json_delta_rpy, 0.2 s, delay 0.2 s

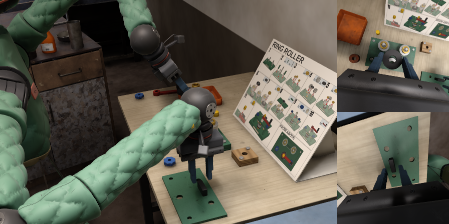R 548 -596 59, 0 1 -100, -100 4 0, 32. L 617 -294 176, 53 -2 -85, -4 -100 0, 52. Camera 254 -1399 700, 23 86 -46, 95 -30 -8

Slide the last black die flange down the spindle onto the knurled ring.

{"right": {"position": {"x": 0.3, "y": 0.2, "z": 0.0}}, "left": {"position": {"x": -1.0, "y": -0.8, "z": -3.8}, "grip": 0.38}}
